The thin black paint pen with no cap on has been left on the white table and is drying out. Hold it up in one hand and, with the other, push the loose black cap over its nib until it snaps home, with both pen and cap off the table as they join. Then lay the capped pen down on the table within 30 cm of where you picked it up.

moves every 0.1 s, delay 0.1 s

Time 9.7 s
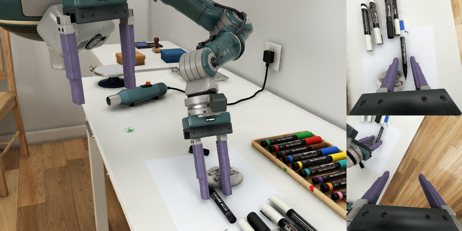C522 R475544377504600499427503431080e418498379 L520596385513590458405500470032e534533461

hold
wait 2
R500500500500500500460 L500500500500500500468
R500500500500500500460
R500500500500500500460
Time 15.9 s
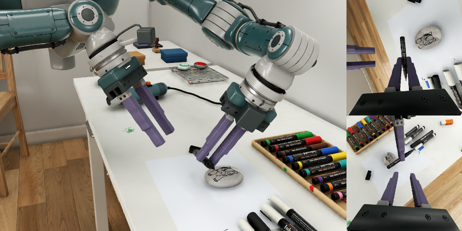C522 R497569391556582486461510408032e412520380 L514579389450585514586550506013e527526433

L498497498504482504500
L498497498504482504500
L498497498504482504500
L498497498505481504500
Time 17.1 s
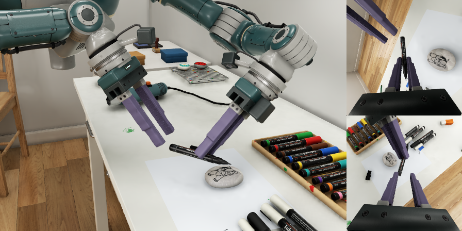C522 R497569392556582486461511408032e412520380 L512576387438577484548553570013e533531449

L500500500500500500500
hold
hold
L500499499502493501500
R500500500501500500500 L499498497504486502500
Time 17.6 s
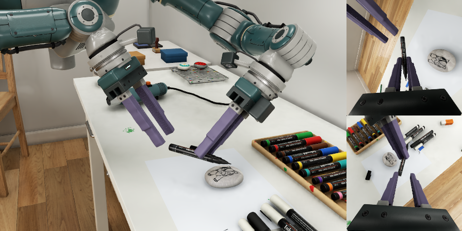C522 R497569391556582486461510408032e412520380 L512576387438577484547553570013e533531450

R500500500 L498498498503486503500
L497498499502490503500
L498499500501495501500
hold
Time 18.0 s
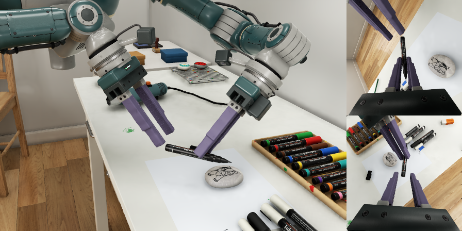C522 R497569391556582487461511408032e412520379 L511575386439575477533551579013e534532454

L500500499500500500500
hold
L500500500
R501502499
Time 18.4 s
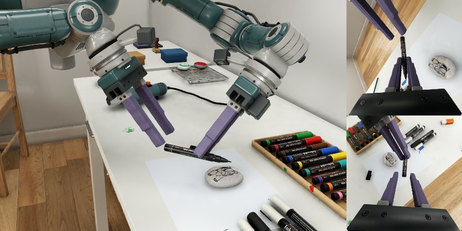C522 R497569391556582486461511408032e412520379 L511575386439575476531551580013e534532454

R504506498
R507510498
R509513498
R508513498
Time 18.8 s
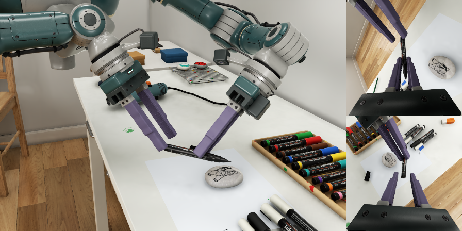C522 R499571391556582486461511409032e413521380 L511575386439575476531551580013e534532454

R507511498
R506508499
R504506499
R503504499
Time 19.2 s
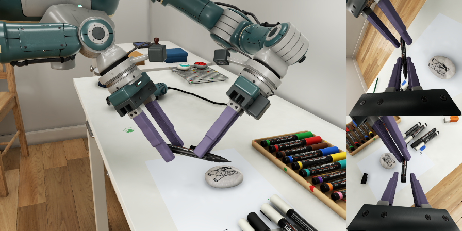C522 R502576390556582487461511408032e415523382 L511575386439575476531551580013e534532454

hold
hold
hold
R499500500500500500468
hold
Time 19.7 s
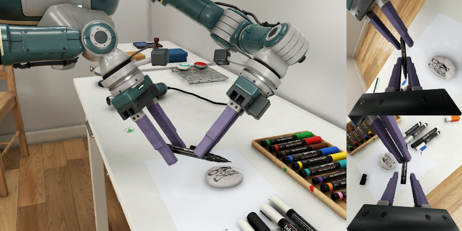C522 R502577390556582486461511408032e416524383 L511575386439575476531551580013e534532454

R500500500
hold
hold
hold
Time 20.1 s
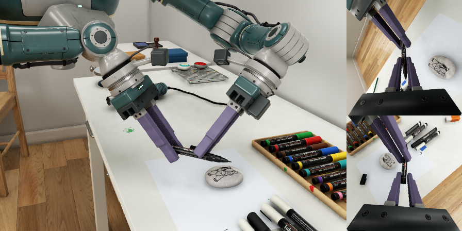C522 R502577390556582487462511408013e415524383 L511575386439575476531551580013e534532454

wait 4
L500500501500500500526
hold
hold
hold
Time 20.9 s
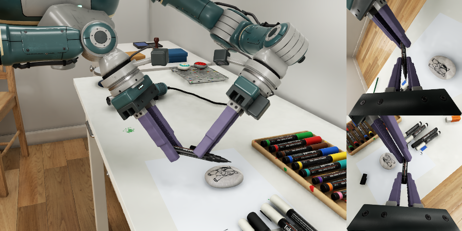C522 R502577390556582487462511408012e415524383 L511575386439575475531551580013e534532454

hold
hold
hold
L500499499
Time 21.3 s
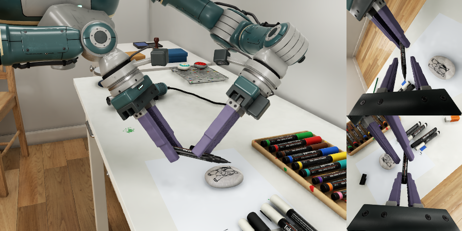C522 R502577390556582486461511408012e415524383 L511575386439575476531551580038e534532454

L501498500
L503497501
L506494503
L508491505
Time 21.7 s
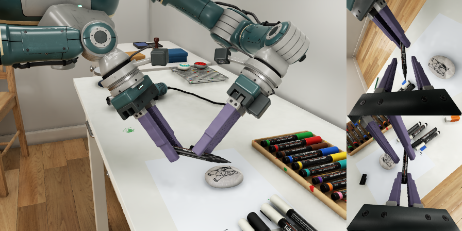C522 R502577390556582486461511408012e415524383 L511574386439575476531551580039e534532454

R500499501499497499500 L509489509502500499500
R499499503498493499500 L510490513503501499500
R498499504496488498500 L509492519506502499500
R497499505495484498500 L509494525508503498500
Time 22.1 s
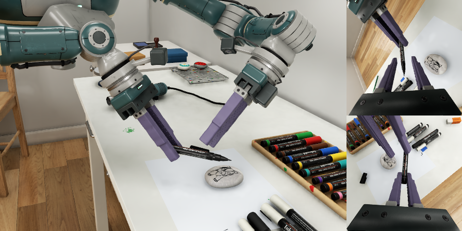C522 R502577390557581488466510407012e415524382 L515570390440576477532549581039e536530456

R497499506494482497500 L506498531510504497500
R497498507494481497500 L504502535511504497500
R497498508494481497500 L501506537512504498500
R497499507494482497500 L499509536511505498500
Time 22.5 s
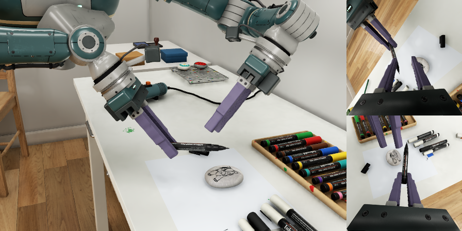C522 R501576393562578496490503401012e411523380 L518569402442581491537537585039e538526461

R496499507494482497500 L498511536511505497500
R496498507494481498500 L497513536512504497500
R496498507494481498500e497488495 L497515533512504497500
R497499506494481497500e499489496 L497516530511504497500
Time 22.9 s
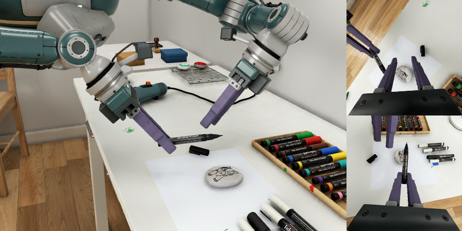C522 R500576396565576506516494402012e408520378 L517573417445583507544521587039e539524467

R496499506494481497500e498489496 L496517526510504498500
R496499507494482497500 L496517522509504498500
R496499507494482498500 L497517517508503498500
R496499507494481498500 L497516513507502498500
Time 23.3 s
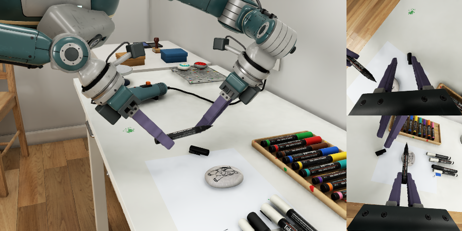C522 R498575399565574517541485410012e407516376 L516580428449583522549507587039e539525469

R496499507494481497500 L497515508505502499500
R495499507493481497500 L498513505
R495499507493481497500 L499510503
R495499507494481497500 L499507502
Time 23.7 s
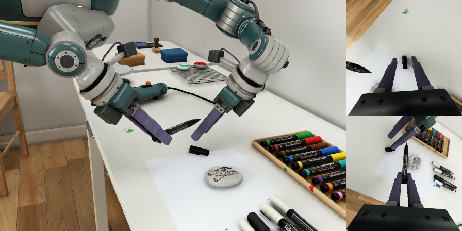C522 R496575401562574527562475426012e407514376 L515587432451582530552500586039e538527468

R495499507494481497500 L499504500
R495499507494481497500
R495500507494481497500
R495500507493481497500
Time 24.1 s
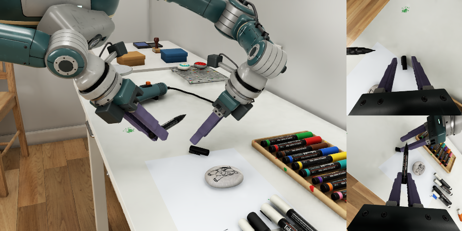C522 R494574404556574537578467447012e407516376 L514589432451582530552500586039e537528469

R495499507493481497500
R495499506494481498500
R495499506494481498500
R495500506494481497500
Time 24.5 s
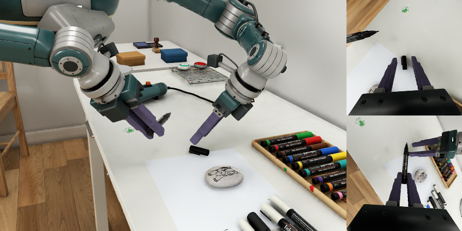C522 R492574407548576544588460473012e409517377 L515589432451582530552500586039e537528469

R494500505493482497500
R494500506494482497500
R495499505494483498500
R496499504495485498500
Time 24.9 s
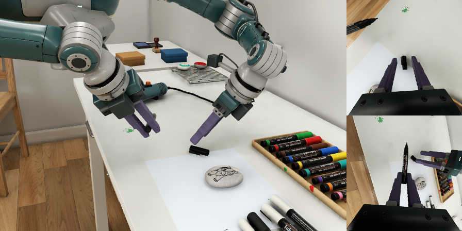C522 R490574409539579548589455501012e412517378 L515589432451582530552500586039e537528469

R497499503496490499500
hold
R499501501500499500500
R500501500
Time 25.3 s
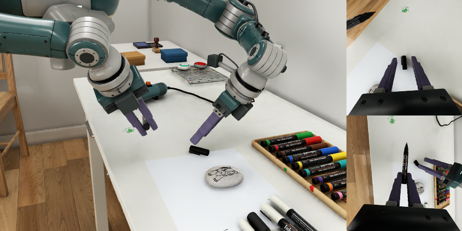C522 R488574411532581549587454517012e414516379 L515589432451582530552500586039e537528469

hold
hold
L499504501
L498509501
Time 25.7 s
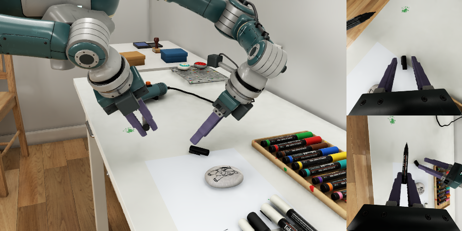C522 R488574411532580550587454517012e414517379 L515589432451582529552500586039e537528469

L497512501
L497513500
L497513501
L498511501501500499500
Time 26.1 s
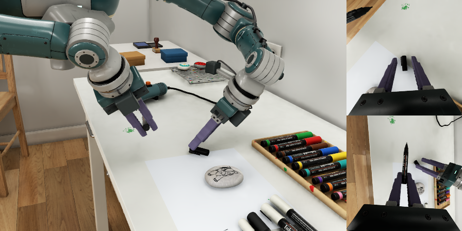C522 R488574411532580550587454517012e414517379 L514593433451582530552500586039e536530468

L498508501
L499505500
hold
L500501500
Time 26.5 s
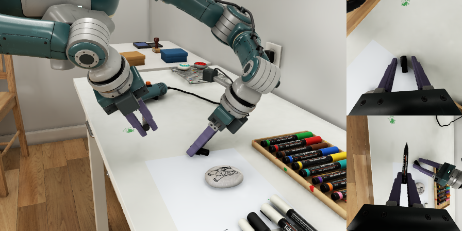C522 R488574411532580550587454517012e414517379 L513596433451582530552499586039e536532468

hold
hold
L500500500500500500462
hold
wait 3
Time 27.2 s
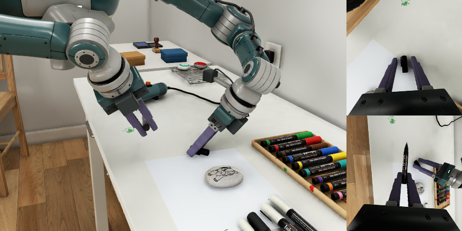C522 R488574411532580550587454517012e414517379 L513597433451582530552499586033e536532468

hold
hold
hold
L500497500
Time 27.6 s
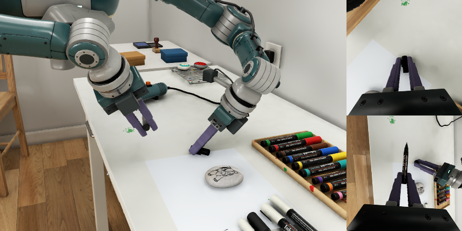C522 R488574411532580550587454517012e414517379 L513597433451582530552499586018e536532468

L500491500
L499485500499501500500
L498481501498503501500
L496478503497508502500
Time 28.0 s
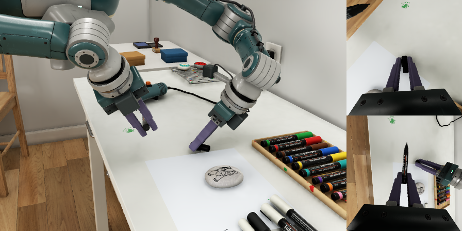C522 R488574411532580550587454517012e414517379 L513593433452582530552499585018e536530469

L493478505496513503500
L490478507495516504500
L487480509494517504500
L484483510494518504500
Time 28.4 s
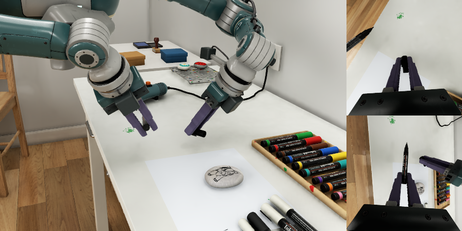C522 R488574411532580550587454517012e414517379 L510584435454583533565506576018e538526470

L481487512494518504500
L479492512494517504500
L478496513494517504500
L477498513494517504500
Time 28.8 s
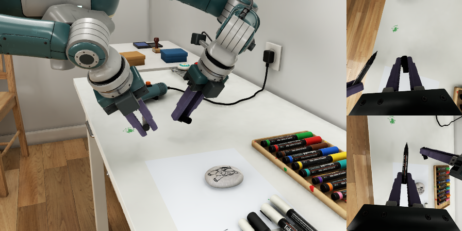C522 R488574411532580550587454517012e414517379 L503579439459584536581516556018e539524472

L477499512494517504500
L477501512494518504500
L477501511494518504500
L477500508493517503500
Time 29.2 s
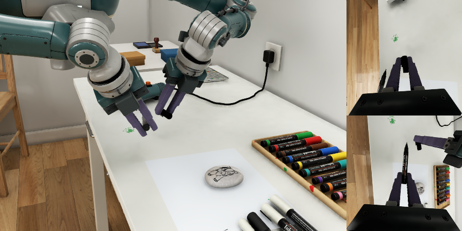C522 R488574411532580550587454517012e414517379 L493578445464585538592524532018e538526472

L477499504493516503500
L482499499495514503500e494512486
L490498494497509502500e496507485
L497498493499504501500e499502489
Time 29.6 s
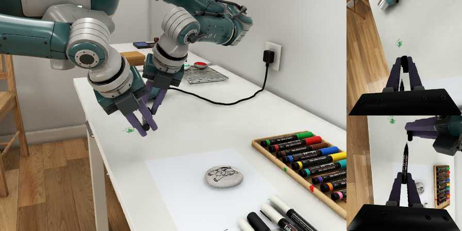C522 R488574411532580550587454517012e414517379 L484578447469587539595530508018e536531468

L499499496
hold
hold
hold
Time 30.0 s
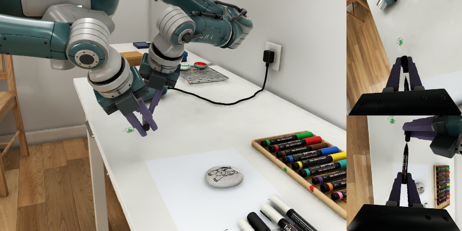C522 R488574411532580550587454517012e414517379 L483578445470587539595531504018e535532465

L500500498500501500500
L500500496e500499494
L500499493500501500500e500498490
L501498491500501500500e500498489
L501497488e500499488
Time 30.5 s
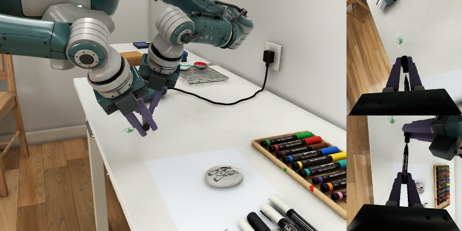C522 R488574411532580550587454517012e414517379 L483577443470587539595531503018e535532463

L501497487e500498487
L501498486e499498487
L501498487e499497488
L501497488e499497489
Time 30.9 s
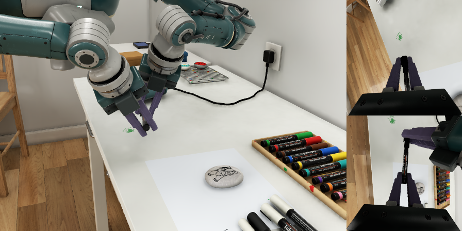C522 R488574411532580550587454517012e414517379 L484576438471587540595531502018e535531458

R500500500 L501498489e500497490
L501498490e500496491
L501498489e500496491
L501498488e501495492
